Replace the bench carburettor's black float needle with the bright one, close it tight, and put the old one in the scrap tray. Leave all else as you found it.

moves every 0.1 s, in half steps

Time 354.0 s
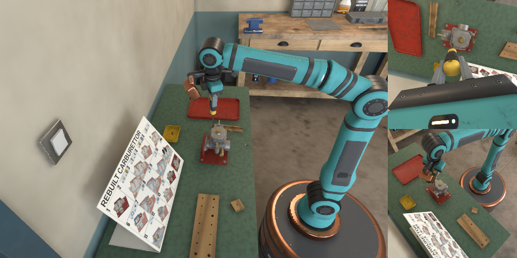C542 R516651457503599513527512405031

hold
hold
hold
hold
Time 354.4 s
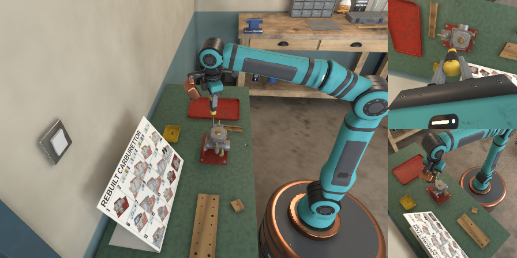C542 R516651457503599513528511405031

hold
hold
hold
hold
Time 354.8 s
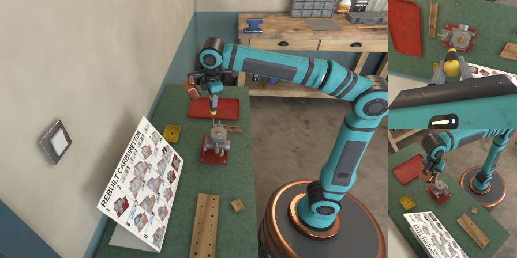C542 R516651457503599513527511405031

hold
hold
hold
hold
